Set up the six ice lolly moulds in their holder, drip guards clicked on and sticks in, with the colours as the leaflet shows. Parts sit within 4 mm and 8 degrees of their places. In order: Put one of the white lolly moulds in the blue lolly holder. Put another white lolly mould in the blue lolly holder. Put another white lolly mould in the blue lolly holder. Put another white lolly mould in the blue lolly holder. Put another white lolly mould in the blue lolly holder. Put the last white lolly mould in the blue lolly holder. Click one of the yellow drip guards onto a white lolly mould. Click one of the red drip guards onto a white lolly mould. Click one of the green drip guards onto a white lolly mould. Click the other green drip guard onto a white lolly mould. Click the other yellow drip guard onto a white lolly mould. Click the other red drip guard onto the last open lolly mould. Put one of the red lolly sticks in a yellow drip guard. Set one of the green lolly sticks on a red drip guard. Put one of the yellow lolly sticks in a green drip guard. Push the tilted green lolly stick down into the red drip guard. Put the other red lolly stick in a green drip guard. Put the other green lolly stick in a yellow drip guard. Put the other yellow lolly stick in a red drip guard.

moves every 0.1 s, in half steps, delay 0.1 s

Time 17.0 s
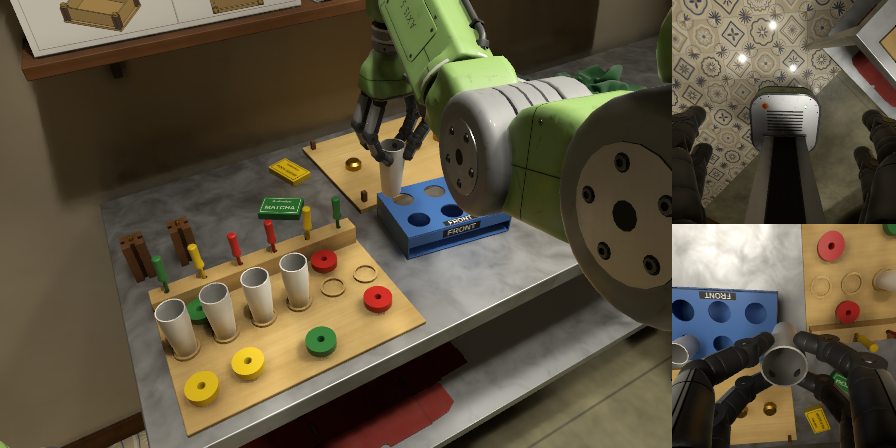C540 R518590402500600499408500462015t519485646i518516646m482516646r482484645e533548330 L450584266500600500539500592126t518574647i518426647m482426647r482574647e494543206

R577526573502506498500
R570540568504506499500
R547552546
R525552522504504501500
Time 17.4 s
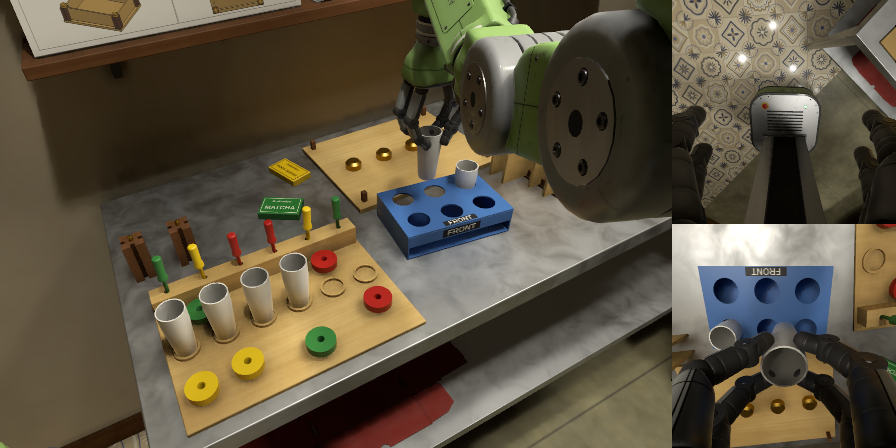C540 R534596419500600499406500466015t519485646i518516646m482516646r482484645e539544343 L450584266500600500539500592126t518574647i518426647m482426647r482574647e494543206

R507532505
R500510498
hold
hold
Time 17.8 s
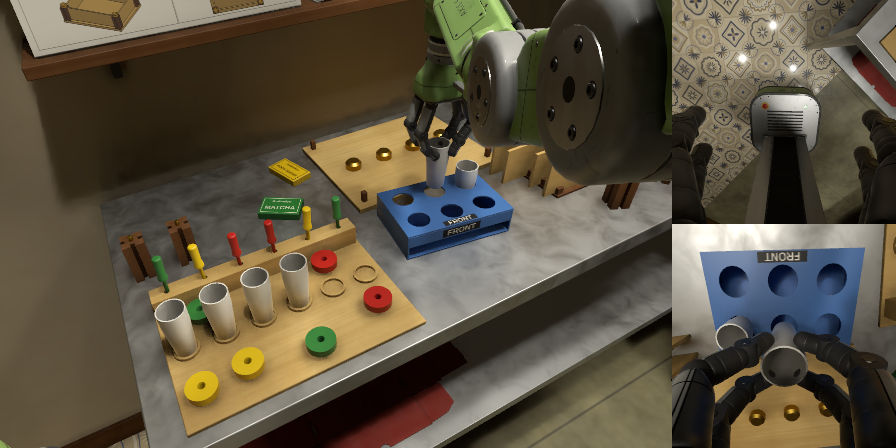C540 R537603422500600500405500468015t519485646i518516646m482516646r482484645e540544345 L450584266500600500539500592126t518574647i518426647m482426647r482574647e494542206

R500508498
R502522498
R500538498
R500548498
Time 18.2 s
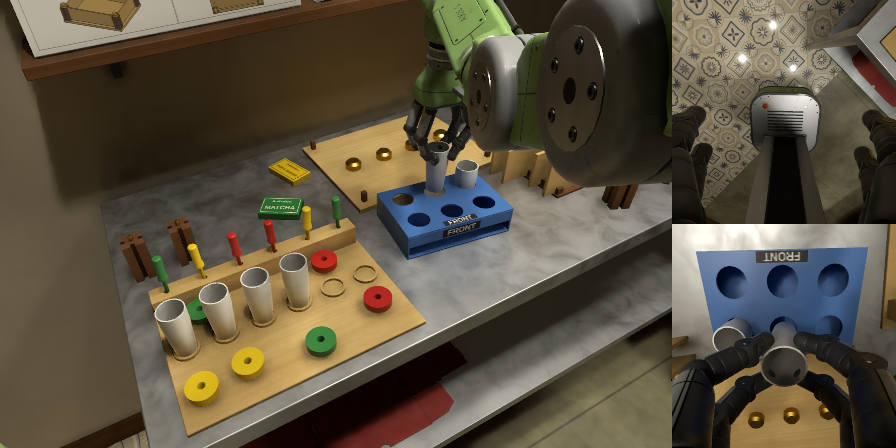C540 R537606422500600500405500468015t519485646i518516646m482516646r482484645e540545345 L450584266500600500539500592126t518574647i518426647m482426647r482574647e494542206

R501550496
R500540498t500509497i500486495m500487495r500513495
R501526496t500503499i500495499m500495499r500504499
R501512496t500499500i500501500m500501500r500499500
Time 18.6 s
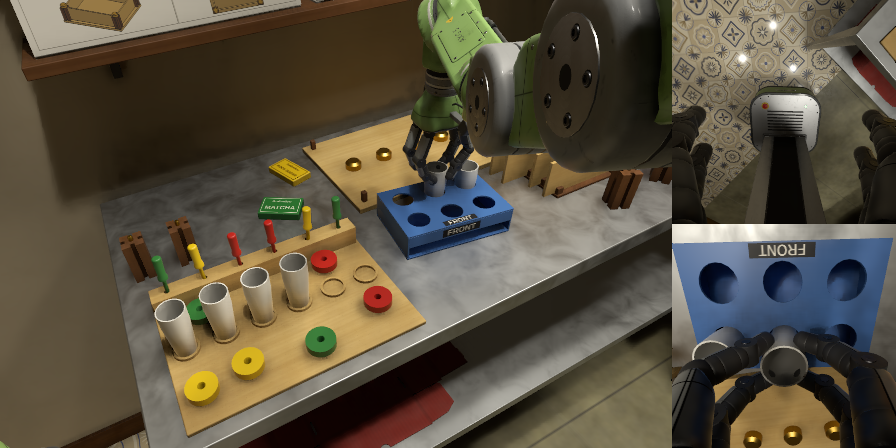C540 R537616422500600500405500468015t519485646i518516646m482516646r482484645e540547345 L450584266500600500539500592126t518574647i518426647m482426647r482574647e494542206

Rt500499500i500501500m500501500r500499500
R503500496t500498500i500502500m500502500r500499500
Rt500498500i500502500m500502500r500498500
Rt499494500i500505500m500505500r500495500
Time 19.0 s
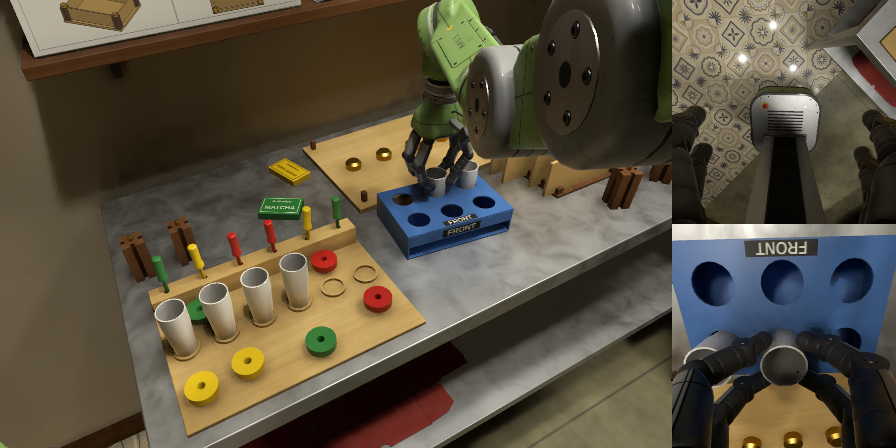C540 R537618422500600500405500468019t519483646i518518646m482518646r482482646e540547345 L450584266500600500539500592126t518574647i518426647m482426647r482574647e494542206

R500498498t499494500i500506500m500507500r500493500
Rm500505500r500495500
R500492498
R497470493i500501500
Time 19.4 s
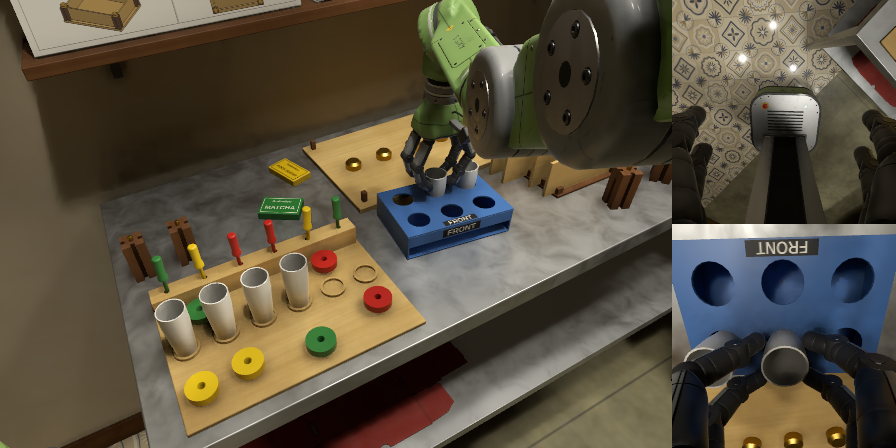C540 R537618422500600500405500468031t518476646i518524646m482524646r482476646e540547345 L450584266500600500539500592126t518574647i518426647m482426647r482574647e494542206

R488448486500498500500
R464444462500496500500
R439452438498494500500
R423466425498494500500
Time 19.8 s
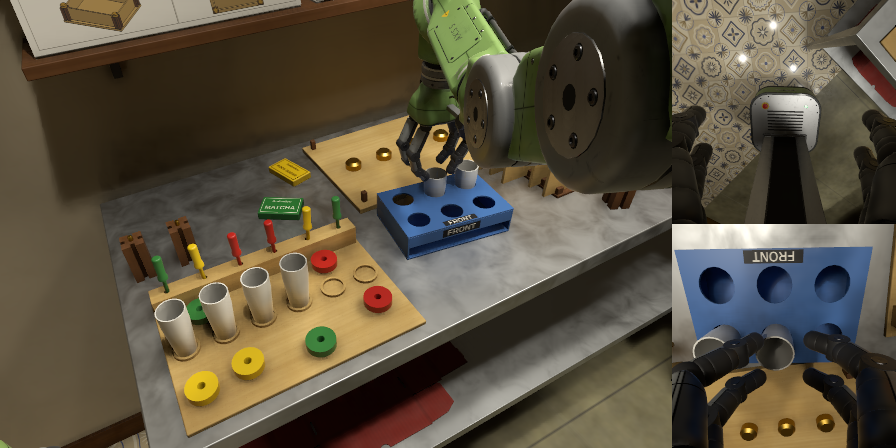C540 R534610419500600501406500466032t518476646i518525646m482525646r482476646e538549341 L450584266500600500539500592126t518574647i518426647m482426647r482574647e494542206

R417478422498494500500
R416490420498494500500
R417494422498494500500
R417498422498494502500
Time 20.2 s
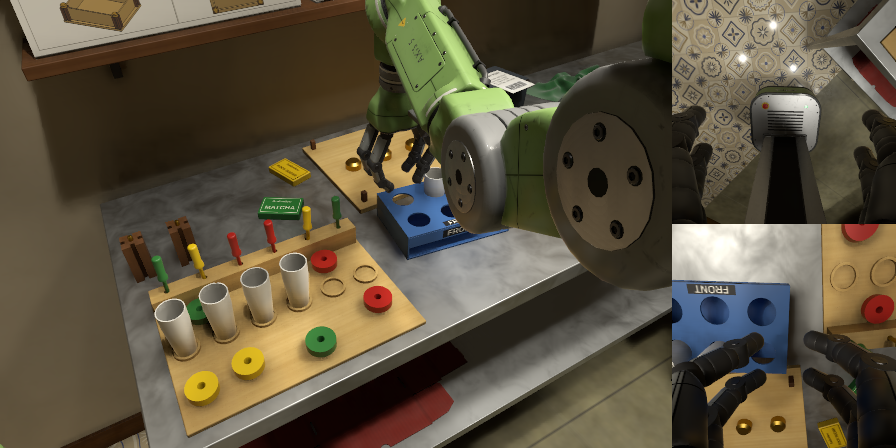C540 R516605403500600501407501462032t518476646i518525646m482525646r482476646e532555328 L450584266500600500539500592126t518574647i518426647m482426647r482574647e494542206

R416500420498494502500
R416500418498494500500
R416500420498494500500
R417504422498494502500e484506463
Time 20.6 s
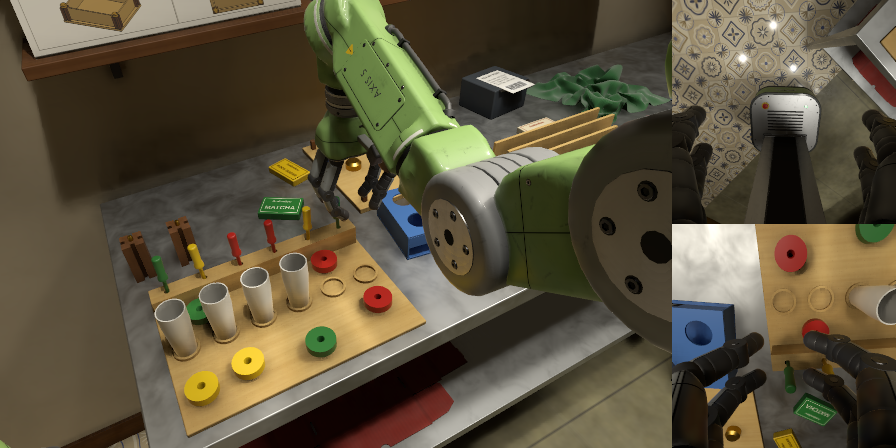C540 R498605387501600501409501458032t518476646i518525646m482525646r482476646e528559317 L450584266500600500539500592126t518574647i518426647m482426647r482574647e494542206

R421506424498494502500e485504467
R435512437e486508475
R453514452500498502500e491510482
R476508472500498502500e495506491
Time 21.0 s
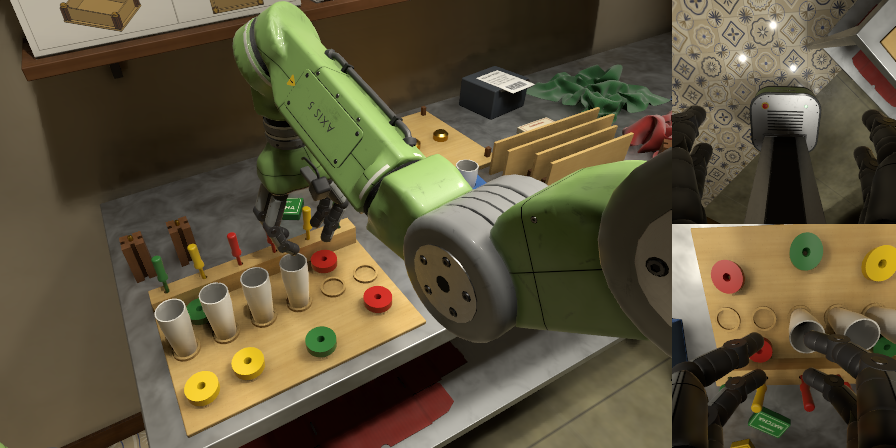C540 R482606372501600500411501455032t518476646i518525646m482525646r482476646e524560310 L450584266500600500539500592126t518574647i518426647m482426647r482574647e494542206

R493502491e498500500
R500500498
hold
R502500498
